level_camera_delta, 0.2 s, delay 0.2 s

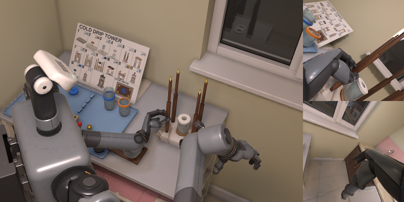R 285 1037 733, 0 100 0, 92 0 40, 96, tips 17 -13 122, 29 106 123, 6 107 125, -18 107 121. L 113 1390 1238, 94 -2 34, 34 4 -94, 13, tips 17 -32 123, 25 -62 125, 6 -61 125, -14 -43 57. Base. Camera 2315, 2 72 69, 100 -3 0

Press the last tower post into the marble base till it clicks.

R500500500 L500511500500500500487t505463482i498522491m500518490r500500500 B500500500
